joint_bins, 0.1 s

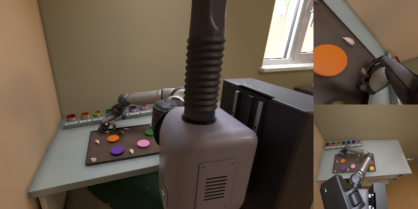R joints 94 123 77 100 -79 -46 -26, 298 -538 1, 1 0 -100, 100 -6 1, 8, tips 15 25 90, 15 54 91, 5 36 63, -8 34 55. Torso joints 730. Base. Camera 193 301 461, -17 -92 -35, -98 18 0

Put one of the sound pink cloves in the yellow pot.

128 128 128 128 128 128 128 28 128 127 128 128 126 128 128 128 128 128 128 128 128 128 128 128
